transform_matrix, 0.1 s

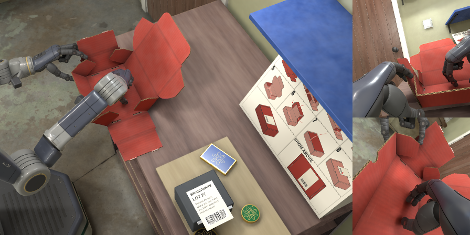R 519 -5 780, 26 -2 -97, 18 98 3, 32, tips 15 23 125, 24 71 126, 6 70 125, -10 40 66, -22 39 59. L 423 144 808, 74 -34 -59, -67 -24 -70, 72, tips 15 -5 125, 23 -91 125, 6 -92 125, -10 -40 66, -21 -40 59. Base. Camera 320 -788 1878, 24 48 -84, 90 -44 0
right matrix: -0.950 0.179 0.255 0.519 0.181 0.983 -0.016 -0.005 -0.254 0.031 -0.967 0.780; gripper: 0.032; thumb: 0.015 0.023 0.125; index: 0.024 0.071 0.126; middle: 0.006 0.070 0.125; ring: -0.010 0.040 0.066; little: -0.022 0.039 0.059
left matrix: -0.095 -0.671 0.736 0.423 -0.908 -0.245 -0.341 0.144 0.409 -0.700 -0.585 0.808; gripper: 0.072; thumb: 0.015 -0.005 0.125; index: 0.023 -0.091 0.125; middle: 0.006 -0.092 0.125; ring: -0.010 -0.040 0.066; little: -0.021 -0.040 0.059
base: 0.000 0.000 0.000

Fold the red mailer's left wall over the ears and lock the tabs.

right matrix: -0.956 0.173 0.235 0.514 0.168 0.985 -0.043 -0.007 -0.239 -0.002 -0.971 0.765; gripper: 0.034; index: 0.027 0.074 0.127; little: -0.021 0.039 0.059
left matrix: 0.059 -0.668 0.742 0.431 -0.878 -0.388 -0.280 0.132 0.475 -0.635 -0.610 0.813; gripper: 0.070; index: 0.022 -0.089 0.125; middle: 0.008 -0.090 0.125
